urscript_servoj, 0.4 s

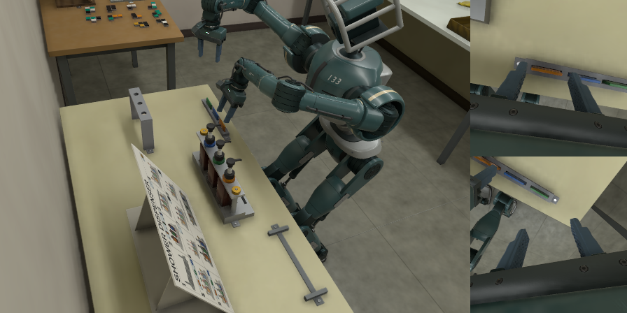R joints 128 69 -108 106 -72 104 -5, 400 -351 231, 0 0 -100, 67 -74 0, 63. L joints 104 -17 -104 82 86 -77 99, 402 -170 80, 34 0 -94, -1 -100 0, 62. Torso joints 291. Base. Camera 909 898 995, -34 -63 -69, -91 40 9
servoj([2.2368, 1.1967, -1.8787, 1.8456, -1.2577, 1.8093, -0.0832]) # right
rq_move(109) # right
servoj([1.8122, -0.2900, -1.8170, 1.4275, 1.4972, -1.3413, 1.7305]) # left
rq_move(111) # left
set_torso([0.291])
set_base([0.000, 0.000, 0.0000])

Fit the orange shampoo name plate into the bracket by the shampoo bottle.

servoj([1.7683, -0.3036, -1.8546, 1.4215, 1.4590, -1.3135, 1.7520]) # left
